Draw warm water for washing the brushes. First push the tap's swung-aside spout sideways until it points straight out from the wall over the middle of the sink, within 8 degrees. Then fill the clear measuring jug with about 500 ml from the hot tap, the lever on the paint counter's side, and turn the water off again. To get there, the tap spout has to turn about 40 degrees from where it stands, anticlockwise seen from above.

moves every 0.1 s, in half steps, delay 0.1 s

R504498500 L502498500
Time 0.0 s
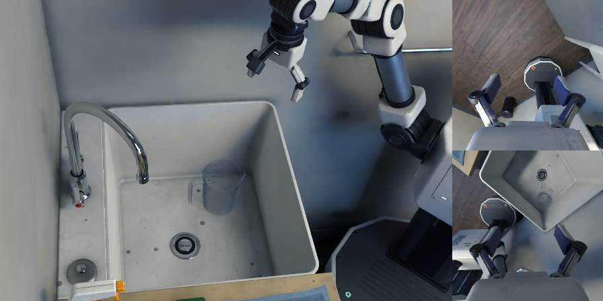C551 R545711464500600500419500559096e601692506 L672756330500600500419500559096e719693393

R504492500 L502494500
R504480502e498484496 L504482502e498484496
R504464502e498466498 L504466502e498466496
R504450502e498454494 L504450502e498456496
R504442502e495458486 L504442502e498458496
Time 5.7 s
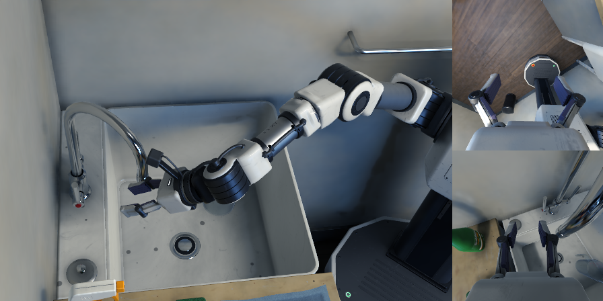C551 R476746414421559516519500598043e579704457 L672734330500600500419500559096e719670393

R510494551
R522496549
R524498550
R522498551
R520498551
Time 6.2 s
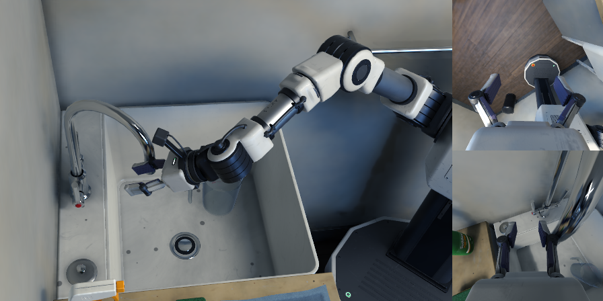C551 R478745426419557515519500598043e578695469 L672734330500600500419500559096e719670393

R516498553
R514498553
R510498553
R508498552
R504498552
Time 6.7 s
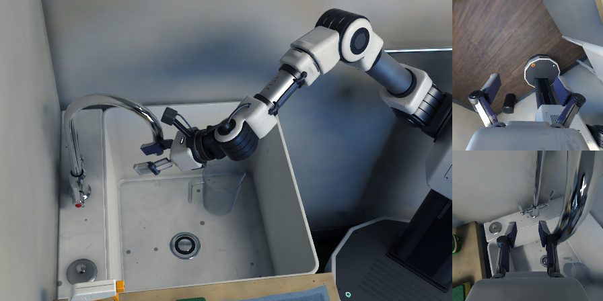C551 R481745440419557515519500598043e578689483 L672734330500600500419500559096e719670393

R502498552
R501498544
R502498532
R503498516
hold
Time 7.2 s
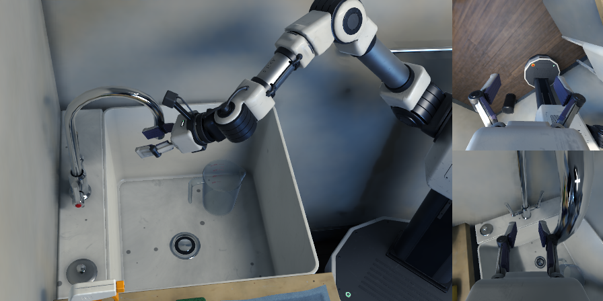C551 R481745450419557515519500598043e577689496 L672734330500600500419500559096e719670393

hold
hold
R502496502
hold
R509500489500500496500
R522504470499498490500
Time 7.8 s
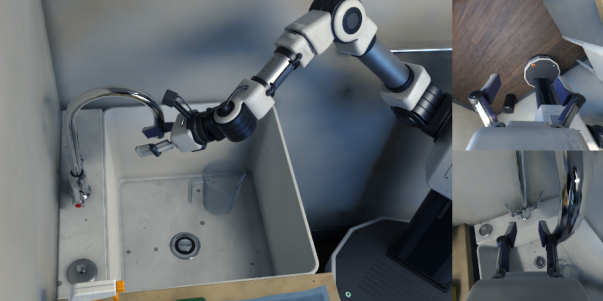C551 R481745450419557516519500598043e576689496 L672734330500600500419500559096e719670393

R536518467501496480500
R549540486502494470500
R555562514501492464500
R557572536501492462500
R557578546501492460500
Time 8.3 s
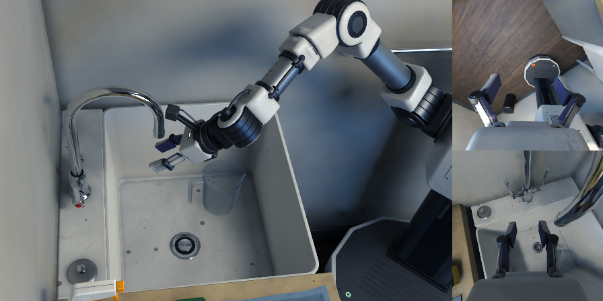C551 R489753446432572514515496599043e578688494 L672734329500600500419500559096e719670393

R557578546501492460500
R557578546503492460500
R557576546503492460500
R560578548503492460500
R558578548501492462500
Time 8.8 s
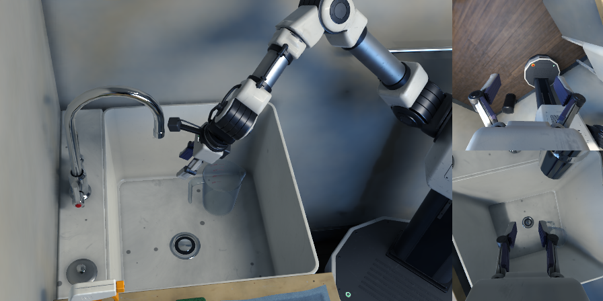C551 R503774458459591511505490599043e572694508 L672734330500600500419500559096e719670393

R558578548501492460500
R553576546503492460500
R549580547503492462500
R545580547503494462500
R545582547503494460500
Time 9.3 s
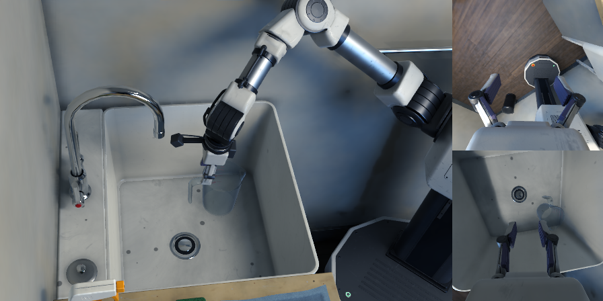C551 R516794469491599510494489599043e565706520 L672734330500600500419500559096e719670393

R543580547503492462500
R543580547501492462500
R543580547501492462500
R541580547503492462500
R541578547503492464500
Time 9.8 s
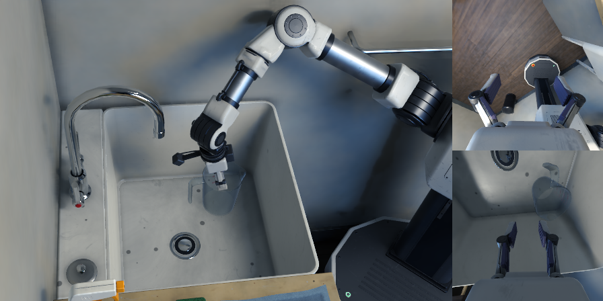C551 R527816481525596512483492598043e559721523 L672734330500600500419500559096e719670393

R539570541502494468500 L504500500
R530554534502494474500
R520532523501496484500
R511512509
hold
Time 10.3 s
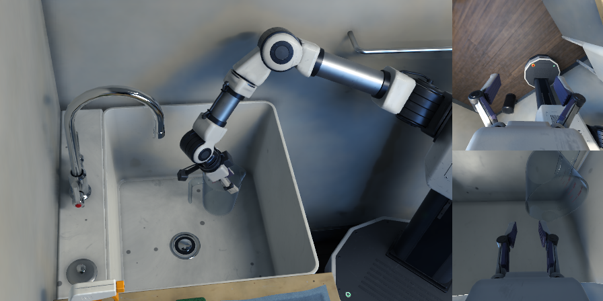C551 R535833491548586516476495597043e554731516 L672734330500600500419500559096e719670393

R502496500500500500500
hold
hold
hold
hold
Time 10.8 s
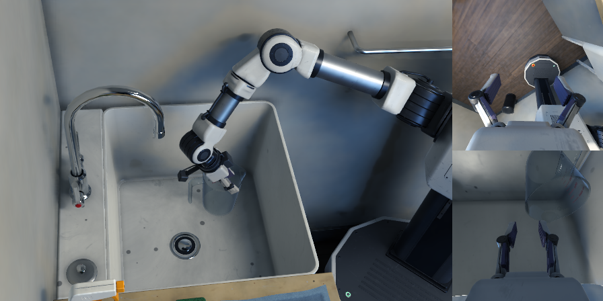C551 R535833491549586516476496597043e554731516 L672734330500600500419500559096e719670393

hold
R504496500
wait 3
R502516502499500508500
R502536504497498516500
R500556506496498524500
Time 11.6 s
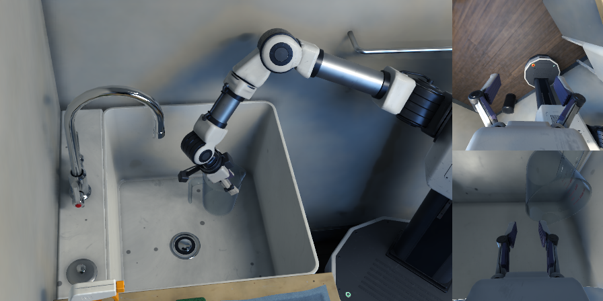C551 R535836491546587516476495597043e554731516 L672734330500600500419500559096e719670393

R498564504494498527500
R500558502493500519500
R500544502497500510500
R500530502
R502518500
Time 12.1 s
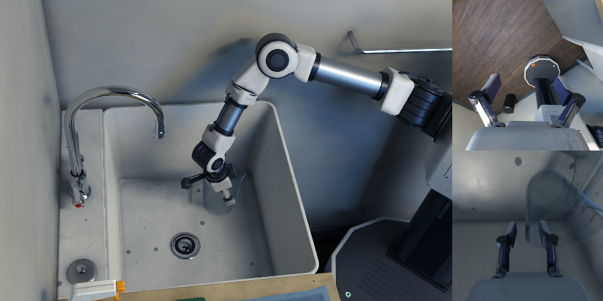C551 R535850492532594513476495597043e553735516 L672734330500600500419500559096e719670393

R504508500
hold
hold
hold
R502496502500500500460
R502498502500500500460
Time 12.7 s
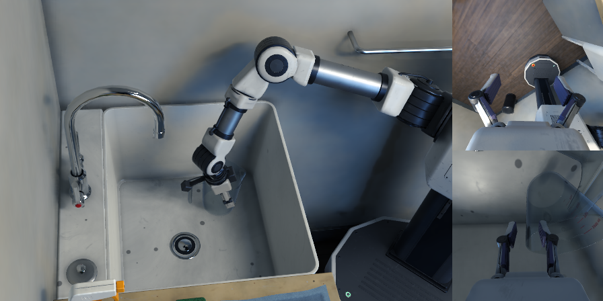C551 R535852491532594513476495597043e553737514 L672734330500600500419500559096e719670393

R502498500500500500460
hold
hold
R502496502
hold
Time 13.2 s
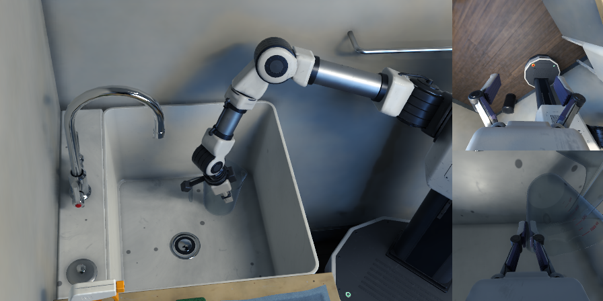C551 R535852491532594513476495597005e553737513 L672734330500600500419500559096e719670393

hold
hold
R500480498
R493466492
R476466474500496500500
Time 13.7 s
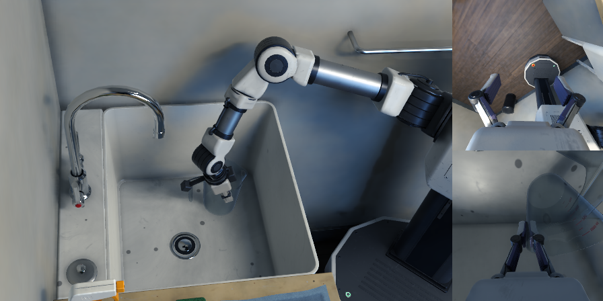C551 R534851491532594513476495597005e553736514 L672734330500600500419500559096e719670393

R461478457500488500500
R458488451500476502500
R467494456500468502500
R471496462500464502500
R471496464500462502500
